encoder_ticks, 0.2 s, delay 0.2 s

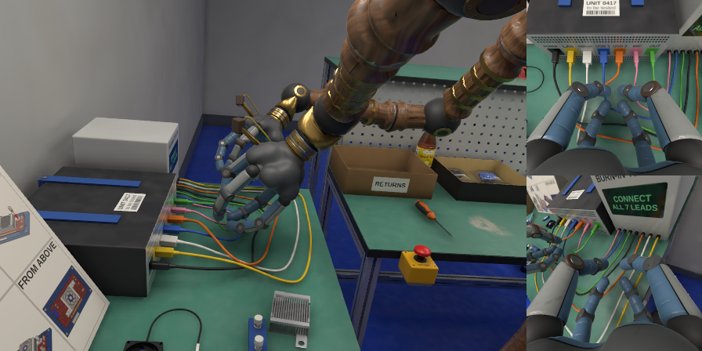R joints 98 43 -90 101 85 -57 109, 672 -433 60, 63 54 -56, -18 -59 -78, 36, tips 0 -28 179, 28 0 179, 0 27 179, -27 0 179. L joints -5 92 -123 94 -135 68 70, 692 -204 68, 64 -6 -77, 47 -76 45, 25, tips 0 22 179, 22 0 178, 0 -23 179, -22 0 179. Torso joints 343. Camera 745 492 454, -15 -91 -39, -99 13 8
3162,2540,1025,3193,3010,1396,3292,36,0,-28,179,28,0,179,0,27,179,-27,0,179,1989,3089,652,3121,511,2821,2845,25,0,22,179,22,0,178,0,-23,179,-22,0,179,343

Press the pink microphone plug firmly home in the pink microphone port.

3162,2539,1025,3192,3010,1396,3291,36,0,-28,179,28,0,179,0,28,179,-28,0,179,1954,3087,646,3058,499,2807,2840,21,0,20,178,20,0,177,0,-19,177,-19,0,178,344
